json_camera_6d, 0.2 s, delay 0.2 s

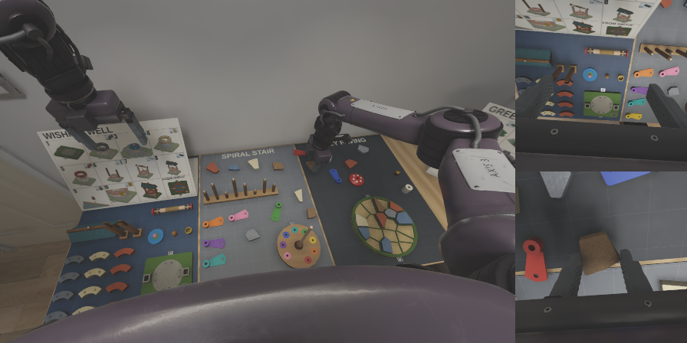R 224 -30 810, 0 56 83, 14 82 -55, 44. L -337 -72 479, 0 56 83, 99 -11 8, 110. Base. Head -8 56. Camera 703, 0 -56 -83
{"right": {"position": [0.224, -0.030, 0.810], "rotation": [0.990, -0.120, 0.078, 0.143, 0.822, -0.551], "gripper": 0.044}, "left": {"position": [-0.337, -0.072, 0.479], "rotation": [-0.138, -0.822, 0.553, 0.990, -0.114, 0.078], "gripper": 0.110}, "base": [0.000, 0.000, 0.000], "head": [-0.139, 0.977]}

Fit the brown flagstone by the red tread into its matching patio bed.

{"right": {"position": [0.281, 0.016, 0.759], "rotation": [0.973, 0.196, -0.124, -0.232, 0.809, -0.540], "gripper": 0.036}, "left": {"position": [-0.336, -0.072, 0.477], "rotation": [-0.138, -0.823, 0.551, 0.990, -0.114, 0.078], "gripper": 0.110}, "base": [0.000, 0.000, 0.000], "head": [-0.140, 0.977]}
